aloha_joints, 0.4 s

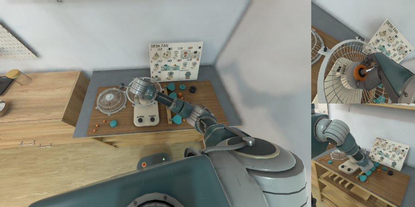R joints 33 20 -51 104 3 -97 67, 537 -40 148, 0 -2 -100, 94 -33 1, 51, tips 15 12 124, 24 78 125, 6 78 125, -10 43 56, -22 42 51. Torso joints 842. Base. Head -14 60. Camera 118 -17 726, 48 -12 -87, -23 -97 0
[0.584, 0.345, -0.894, 1.814, 0.049, -1.689, 1.172, 0.53, 0.015, 0.012, 0.124, 0.024, 0.078, 0.125, 0.006, 0.078, 0.125, -0.010, 0.043, 0.056, -0.022, 0.042, 0.051, 0.842, 0.000, 0.000, 0.000, -0.236, 1.052]

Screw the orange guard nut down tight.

[0.662, 0.594, -0.936, 1.833, 0.589, -1.177, 0.464, 0.65, 0.015, 0.009, 0.124, 0.024, 0.086, 0.125, 0.006, 0.085, 0.125, -0.010, 0.040, 0.063, -0.021, 0.039, 0.057, 0.841, 0.000, 0.000, 0.000, -0.235, 1.052]
